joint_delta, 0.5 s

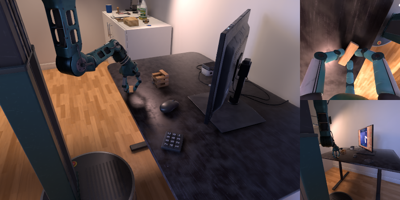R joints -44 -10 103 -36 -74 -116, 320 147 757, 0 0 -100, -96 28 0, 30, tips 0 -25 152, 20 11 151, -19 11 151. Torso joints 716. Base. Camera 82 -748 1282, 31 78 -55, 93 -37 0

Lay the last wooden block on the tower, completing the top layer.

R610592541604490252484t500507498i497498499m503498499 B500500500
